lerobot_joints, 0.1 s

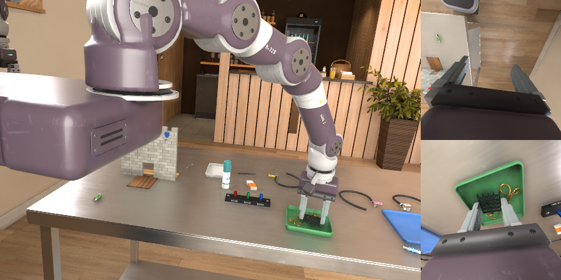R joints 37 88 9 44 10 32 -39, 503 -498 27, 16 -1 -99, 11 99 1, 45. L joints 35 23 16 110 0 30 -35, 354 394 294, 0 0 -100, 0 100 0, 94. Torso joints 913. Camera -355 -421 439, 93 25 -26, 28 -96 7
{"right_j1.pos": 37.2, "right_j2.pos": 87.9, "right_j3.pos": 9.2, "right_j4.pos": 44.2, "right_j5.pos": 10.2, "right_j6.pos": 31.5, "right_j7.pos": -39.2, "right_grip.pos": 47, "left_j1.pos": 35.2, "left_j2.pos": 23.0, "left_j3.pos": 16.2, "left_j4.pos": 110.3, "left_j5.pos": 0.0, "left_j6.pos": 30.4, "left_j7.pos": -35.1, "left_grip.pos": 100, "t1.pos": 912.7}

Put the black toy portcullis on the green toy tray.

{"right_j1.pos": 37.1, "right_j2.pos": 89.1, "right_j3.pos": 9.0, "right_j4.pos": 43.2, "right_j5.pos": 10.2, "right_j6.pos": 31.1, "right_j7.pos": -39.0, "right_grip.pos": 46, "left_j1.pos": 35.2, "left_j2.pos": 23.0, "left_j3.pos": 16.2, "left_j4.pos": 110.3, "left_j5.pos": -0.1, "left_j6.pos": 30.3, "left_j7.pos": -35.1, "left_grip.pos": 100, "t1.pos": 912.7}
